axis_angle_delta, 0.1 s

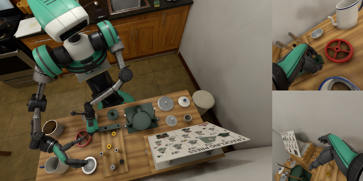R 589 -218 1104, 16 89 -43, 98 -18 1, 96, tips 15 -12 123, 21 106 124, 4 106 125, -13 107 122, -28 104 102. L 416 -217 842, -6 -16 -99, -95 32 0, 18, tips 15 -24 124, 15 -69 125, 6 -45 62, -10 -43 56, -22 -42 51. Base. Camera 793 33 1762, -47 19 -86, 50 86 -9

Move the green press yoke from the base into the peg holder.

right position: 0.0 0.0 0.0
left position: 0.0 0.2 -1.4; rotation: -0.96 0.27 0.08 1.3; gripper: 0.3; thumb: 0.2 -2.3 -0.7; index: 0.3 2.3 -0.7; middle: 0.0 0.0 0.0; ring: 0.0 0.1 0.0; little: 0.1 0.0 0.0
base: 0.0 0.0 0.0
